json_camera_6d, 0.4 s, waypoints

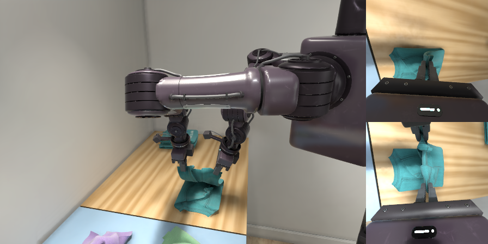R 129 185 912, -24 74 62, 25 -57 78, 6. L 3 178 945, 9 81 57, 24 -58 78, 7. Base. Camera 610, -3 -94 -34
{"right": {"position": [0.129, 0.185, 0.912], "rotation": [-0.937, -0.345, 0.046, 0.249, -0.573, 0.781], "gripper": 0.006}, "left": {"position": [0.003, 0.178, 0.945], "rotation": [-0.966, -0.065, 0.250, 0.240, -0.579, 0.779], "gripper": 0.007}, "base": [0.000, 0.000, 0.000]}

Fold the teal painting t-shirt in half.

{"right": {"position": [0.123, 0.222, 0.898], "rotation": [-0.934, -0.354, 0.057, 0.252, -0.534, 0.807], "gripper": 0.007}, "left": {"position": [-0.002, 0.216, 0.932], "rotation": [-0.966, -0.064, 0.251, 0.238, -0.607, 0.758], "gripper": 0.007}, "base": [0.000, 0.000, -0.001]}
